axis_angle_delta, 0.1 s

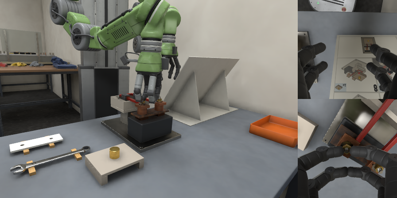R 483 -16 124, 0 0 -100, -74 67 0, 8, tips 19 -12 130, 18 11 130, -18 6 128, -18 -6 128. L 249 191 168, 0 -1 -100, -20 98 -1, 72, tips 18 44 146, 18 -44 147, -18 -44 147, -18 44 147. Base. Camera 948 -262 271, -86 45 -25, 46 89 5

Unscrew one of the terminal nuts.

right position: -0.8 0.4 -0.1; rotation: 0.00 0.00 1.00 30.3; gripper: 0.0; thumb: 0.0 0.4 -0.2; index: 0.0 -0.9 -0.4; middle: 0.0 -0.4 -0.2; ring: 0.0 0.4 -0.2
left position: 0.0 0.0 0.0; gripper: 7.3; thumb: 0.0 -0.1 0.0; index: 0.0 0.0 0.0; middle: 0.0 0.0 0.0; ring: 0.0 0.0 0.0
base: 0.0 0.0 0.0
